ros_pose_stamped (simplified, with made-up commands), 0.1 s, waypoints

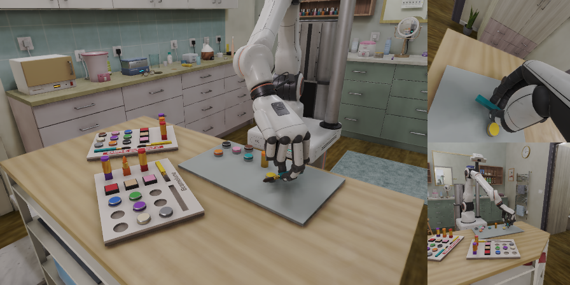R 520 242 55, -2 0 -100, 42 91 -1, 8, tips 22 53 176, 33 83 178, 9 82 178, -14 60 80, -31 59 72. Base. Camera 1120 524 421, -69 -60 -40, -65 76 -3
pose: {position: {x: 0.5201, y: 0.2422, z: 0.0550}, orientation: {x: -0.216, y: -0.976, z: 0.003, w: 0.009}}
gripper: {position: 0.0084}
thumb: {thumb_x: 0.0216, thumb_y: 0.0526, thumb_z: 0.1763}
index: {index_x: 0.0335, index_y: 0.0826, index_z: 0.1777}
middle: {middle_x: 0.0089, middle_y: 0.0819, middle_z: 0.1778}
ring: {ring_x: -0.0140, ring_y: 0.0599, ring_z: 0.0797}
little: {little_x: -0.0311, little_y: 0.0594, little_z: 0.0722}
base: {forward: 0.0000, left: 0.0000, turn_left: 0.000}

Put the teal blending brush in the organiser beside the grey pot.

pose: {position: {x: 0.5652, y: 0.2091, z: 0.0549}, orientation: {x: -0.363, y: -0.932, z: 0.003, w: 0.003}}
gripper: {position: 0.0000}
thumb: {thumb_x: 0.0227, thumb_y: 0.0643, thumb_z: 0.1723}
index: {index_x: 0.0324, index_y: 0.0768, index_z: 0.1758}
middle: {middle_x: 0.0082, middle_y: 0.0765, middle_z: 0.1749}
ring: {ring_x: -0.0141, ring_y: 0.0603, ring_z: 0.0794}
little: {little_x: -0.0306, little_y: 0.0594, little_z: 0.0719}
base: {forward: 0.0002, left: -0.0001, turn_left: 0.000}
